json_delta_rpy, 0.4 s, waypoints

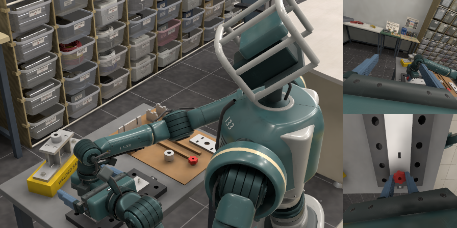R 510 89 51, 0 0 -100, -98 18 0, 29. L 395 317 363, 87 -46 -18, -46 -89 3, 110. Base. Camera -78 1122 1124, 27 -80 -54, -95 -31 0

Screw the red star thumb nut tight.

{"right": {"position": {"x": -0.3, "y": 1.0, "z": 0.0}, "rotation": {"roll": 0.0, "pitch": -0.1, "yaw": -5.3}, "grip": 0.00}, "left": {"position": {"x": -0.1, "y": 0.2, "z": 0.0}}, "base": {"forward": -0.2, "left": -0.2, "turn_left": 0.0}}
